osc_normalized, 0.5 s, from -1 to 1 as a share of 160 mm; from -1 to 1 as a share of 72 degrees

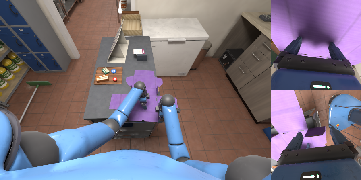R 413 -137 65, 5 0 -100, -100 -4 -5, 94. L 523 -31 17, 1 -24 -97, 100 5 0, 93. Base. Camera 93 8 837, 55 6 -83, 10 -99 0

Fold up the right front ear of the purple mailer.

[0.065, 0.004, -0.190, -0.004, 0.031, 0.000, -0.99, 0.000, 0.000, 0.000, 0.000, 0.000, 0.000, -1.00, 0.000, 0.000, 0.000]
